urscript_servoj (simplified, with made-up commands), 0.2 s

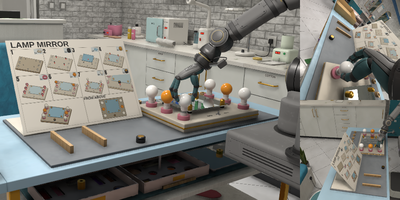R joints 75 21 100 135 6 19 -45, 362 190 952, 0 0 -100, 51 86 0, 36, tips 13 14 104, 20 62 105, 6 63 105. Torso joints 538. Base. Camera -549 951 1234, 80 -55 -24, -56 -83 4
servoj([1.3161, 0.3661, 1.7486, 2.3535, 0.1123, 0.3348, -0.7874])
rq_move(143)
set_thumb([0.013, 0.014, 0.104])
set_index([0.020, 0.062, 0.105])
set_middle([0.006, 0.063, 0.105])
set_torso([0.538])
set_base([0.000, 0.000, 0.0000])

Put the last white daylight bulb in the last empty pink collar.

servoj([1.1290, 0.4315, 1.5777, 2.2546, 0.0365, 0.4851, -0.9198])
rq_move(140)
set_thumb([0.013, 0.013, 0.104])
set_index([0.020, 0.063, 0.105])
set_middle([0.006, 0.064, 0.105])
set_base([0.000, 0.000, -0.0001])
